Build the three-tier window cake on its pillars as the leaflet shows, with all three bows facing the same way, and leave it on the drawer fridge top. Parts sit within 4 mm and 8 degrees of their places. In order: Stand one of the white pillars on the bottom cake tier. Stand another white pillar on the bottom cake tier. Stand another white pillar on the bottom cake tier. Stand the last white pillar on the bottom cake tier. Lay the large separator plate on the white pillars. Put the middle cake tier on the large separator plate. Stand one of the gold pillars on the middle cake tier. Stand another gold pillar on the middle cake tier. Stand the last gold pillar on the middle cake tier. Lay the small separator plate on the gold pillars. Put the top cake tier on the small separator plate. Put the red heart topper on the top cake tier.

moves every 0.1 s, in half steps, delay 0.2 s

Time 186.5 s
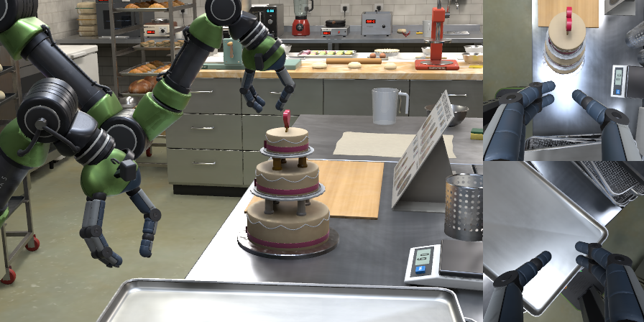C515 R454598499520594473420500441036t500473645i512526647m488526646e369605524 L513569634511594532595500468026t500522646i512479646m488479647e436583629

done
